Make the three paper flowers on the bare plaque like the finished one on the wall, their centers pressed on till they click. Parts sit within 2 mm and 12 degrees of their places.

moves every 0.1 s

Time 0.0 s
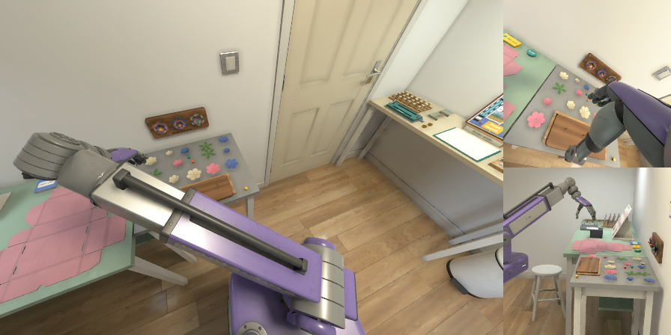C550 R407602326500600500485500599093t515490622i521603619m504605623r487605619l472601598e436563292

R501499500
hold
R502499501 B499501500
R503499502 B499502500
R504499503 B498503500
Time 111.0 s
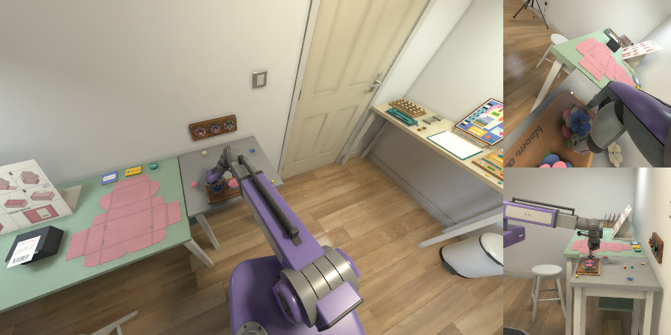C551 R456691369500600500408500462032t515509622i515578623m506535585r492531577l482532569e491637360

R497489509500501500500t500501500i500504500
R493491519500502500500t500502500
R488494532500504500500t500503500m500500501
R484497542500505500500
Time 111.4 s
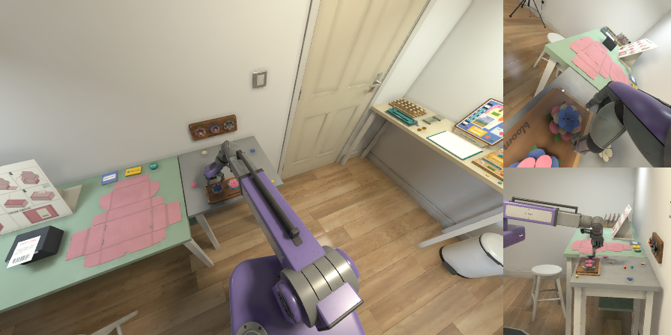C551 R453688375501600500407500464033t515511622i515582623m506536586r492531578l482532570e488634366

R481499548500506501500t500503500
R481502548501506501500
R484509539501506500500
R489515529501505500500
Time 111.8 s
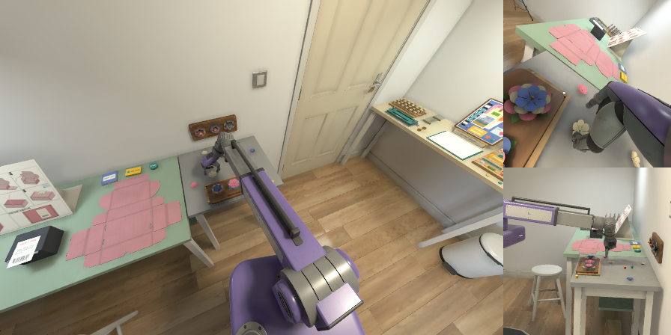C551 R446688392500600500404500471031t515513622i515582623m506536587r492531578l482532570e482636382

R494517516500504500500
R499514507500504501500
R501508501
R501502499
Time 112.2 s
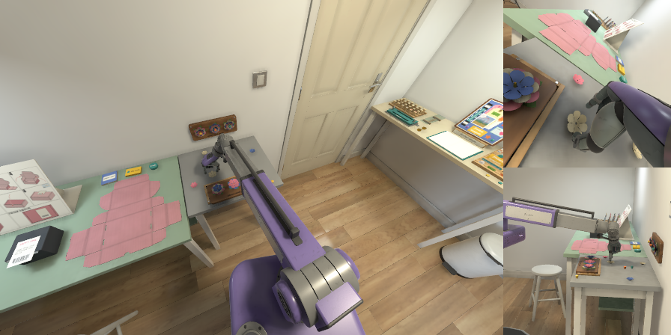C551 R444695398500600499403500477030t515513622i515582623m506536587r492531578l482532570e481641386

R501500499501500500500
R501499499
hold
R501500499
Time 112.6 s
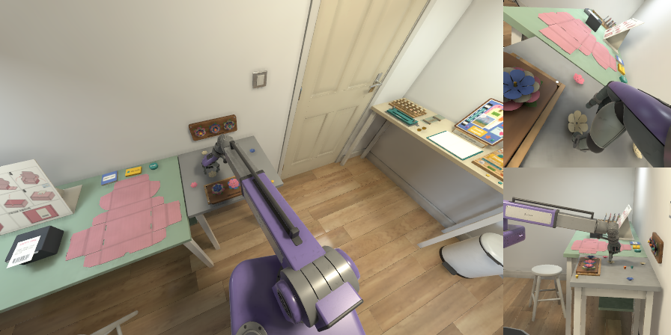C551 R444695398500600500403500477030t515513622i515582623m506536587r492531578l482532570e481641385

R501503499
R501507499
R501509499
R501509500t500502500
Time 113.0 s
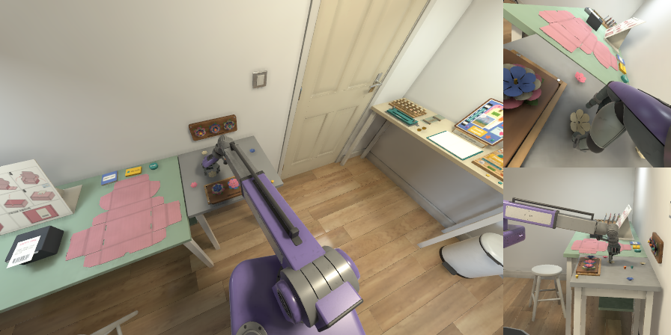C551 R444698398500600500403500477030t515513622i515582623m506536587r492531578l482532570e480643385

R501507500t500505500i500496500
R501504500t500508500i500493500
R501502499t500509500i500491500
Rt500507500i500492500
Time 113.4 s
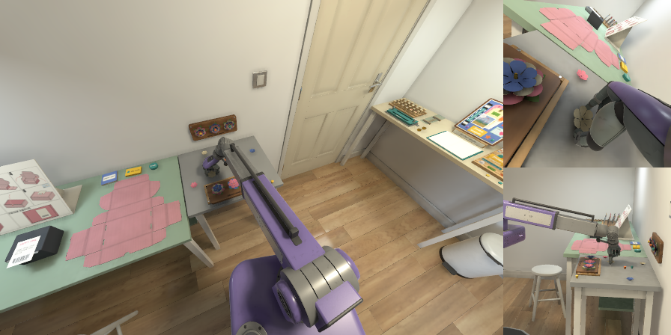C551 R444700398500600500403500477021t515519622i515576623m506536587r492531578l482532570e480645386

Rt500495500i500496500
Rm500500499r500500498l500500499
Rm500500498
R501497500t500502500i500495500r500500498
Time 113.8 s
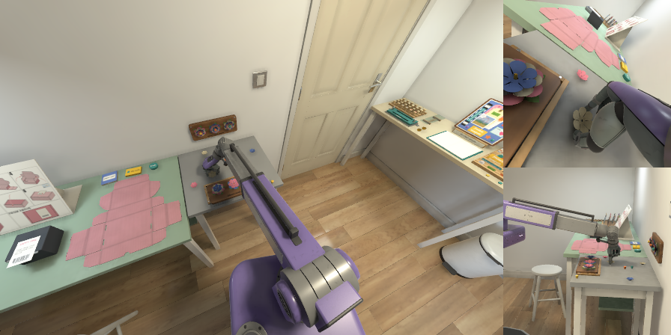C551 R443700398500600500403500477023t515516622i515573623m506536586r492531577l482532569e480645386

R501490500m500499498r500500498l501500499
R504479498500499500500
R508467494500498500500
R518463488500496500500
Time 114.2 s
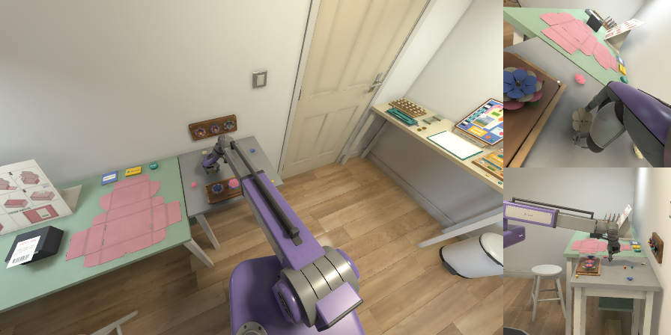C551 R445693397500600500403500476022t515516622i515570623m506535584r492531576l482532568e481639385

R530468481500495500500
R541478474500494500500
R547488470500494500500
R548495470499495500500
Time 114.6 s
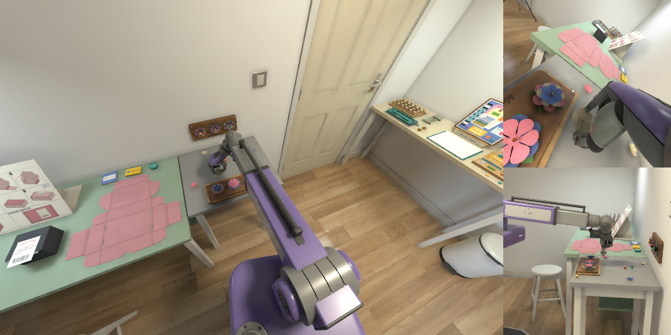C551 R458684388500600501405500469021t515516622i515570623m506535584r492531576l482532568e493631377

R547499471499495500500
R538500476499495500500
R527500482500495499500
R516500490
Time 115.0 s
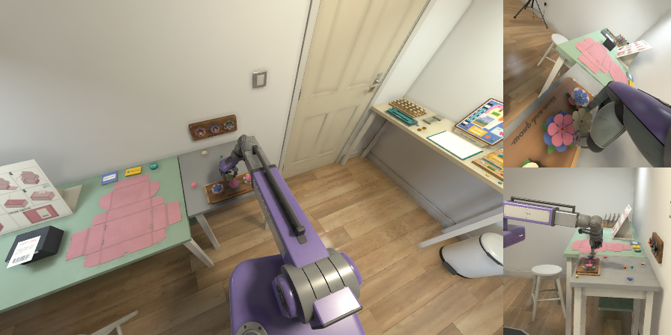C551 R473684379500600501407500463021t515516622i515570623m506535584r492531576l482532568e506631369

R508499496
R503499499499499500500
hold
hold
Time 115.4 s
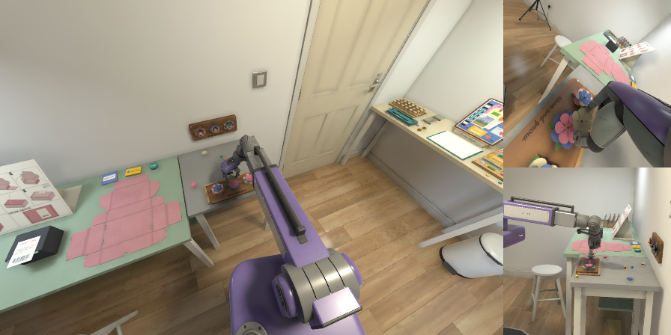C551 R475684378500600500408500461021t515517622i515570623m506535584r492531576l482532568e507631368

hold
hold
R504503498
R508507498500501500500
R508509498
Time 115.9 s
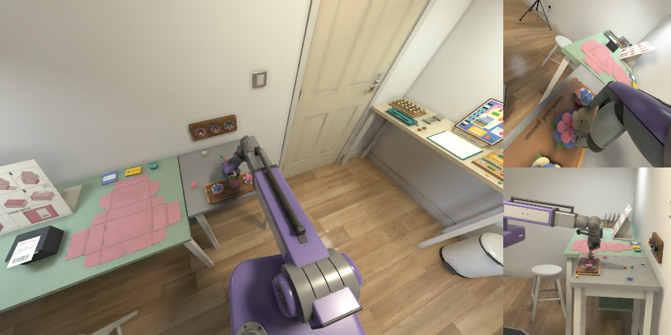C551 R476685377500600500408500461020t515517622i515570623m506535584r492531576l482532568e508632368

R506508499
R503508499
R502508499
R501508499
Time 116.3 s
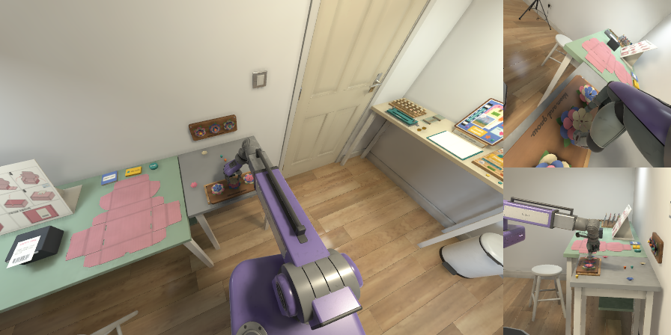C551 R477689377500600500408500462020t515517622i515570623m506535584r492531576l482532568e509635368

R501506500
R501505500
R501504500
hold
